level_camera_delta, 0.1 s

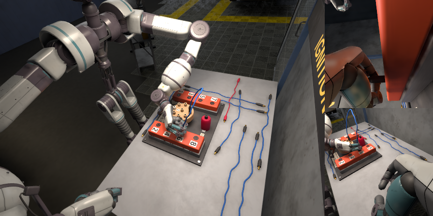R -279 560 185, -27 80 53, 96 18 20, 6, tips 24 39 133, 26 77 135, 8 54 93. L 35 702 515, 83 39 -40, 31 26 91, 0, tips 22 -52 129, 27 -67 136, 9 -56 77. Base. Camera 807, -10 70 70, 99 14 0

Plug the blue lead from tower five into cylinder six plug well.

R499500500500500500499t500500500i500500500m500500500 L493502502501501501501t502513504i499490500m500502516 B500500500
